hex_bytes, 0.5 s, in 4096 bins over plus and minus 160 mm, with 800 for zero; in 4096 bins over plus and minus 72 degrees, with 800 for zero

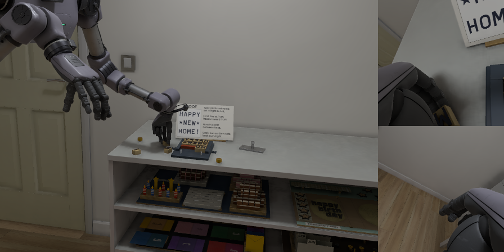R -242 213 900, 0 100 0, 91 0 -42, 96, tips 15 -12 123, 26 105 124, 5 106 125, -16 106 122, -40 102 103. L -87 530 1684, 11 97 -20, 47 -22 -85, 28, tips 15 -25 124, 22 -68 125, 5 -67 125, -11 -40 63, -27 -38 56. Base. Camera 558, 1 26 97, 100 -4 0

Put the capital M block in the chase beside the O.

80080080080080080000080080080080080080080080080080080080080080080089396C67F803715BF7DE18008008008008008008008008007FF7F37C67FF7F97E4800800800
